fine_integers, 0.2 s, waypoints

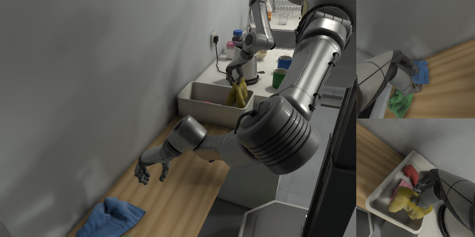R 384 -248 198, -18 0 -98, 98 -6 -18, 2, tips 18 44 133, 24 61 135, 7 62 135, -11 56 132. L 499 450 173, 7 1 -100, -96 -26 -7, 32, tips 15 -27 134, 25 -75 135, 7 -75 135, -11 -75 131. Camera 139 1014 818, 35 -77 -54, -92 -38 -6
38417,-24846,19826,-21925,-20625,1903,162,1752,4378,13309,2399,6112,13525,665,6207,13528,-1140,5628,13153,49931,44961,17325,-24487,18800,-702,3187,1465,-2675,13411,2483,-7492,13514,663,-7473,13502,-1119,-7522,13129

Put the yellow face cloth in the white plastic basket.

37294,-24872,18952,-21980,-20549,1892,38,2041,7313,11817,2148,4326,12728,625,5254,13046,-1139,5627,13115,49933,44976,17340,-24488,18800,-709,3168,1428,-2660,13409,2481,-7497,13512,662,-7479,13499,-1115,-7441,13125
